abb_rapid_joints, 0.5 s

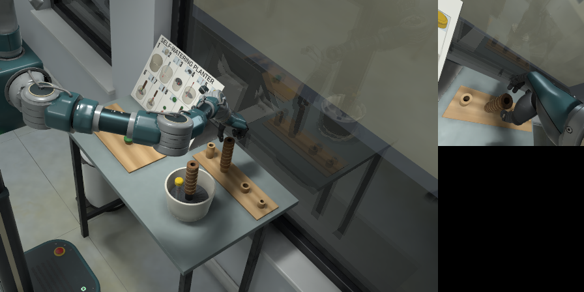R joints 86 48 -105 81 56 -48 63, 674 -266 180, 0 1 -100, 98 -21 0, 51, tips 15 13 124, 24 79 125, 6 80 125, -10 41 66, -22 39 59. Torso joints 782. Base. Camera -267 -1147 1313, 52 52 -68, 77 -62 12
MoveAbsJ [85.8,48.2,-105.4,80.7,56.1,-48.4,63.0], vmax, fine, tool0;
g_MoveTo 51.3;
Set_thumb [15.4,13.3,124.0];
Set_index [24.1,79.3,125.2];
Set_middle [6.0,80.0,125.3];
Set_ring [-10.0,40.6,65.6];
Set_little [-21.6,39.4,59.3];
Set_torso [782.4];
Set_base [0.0,0.0,0.0];

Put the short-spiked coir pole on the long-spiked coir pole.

MoveAbsJ [83.1,46.9,-106.4,78.4,53.8,-45.4,65.0], vmax, fine, tool0;
g_MoveTo 35.5;
Set_thumb [14.5,21.1,124.2];
Set_index [24.1,70.0,125.3];
Set_middle [5.9,70.6,125.2];
Set_ring [-10.0,40.6,65.8];
Set_little [-21.2,39.5,58.9];
Set_torso [784.7];
Set_base [0.0,-0.1,0.0];
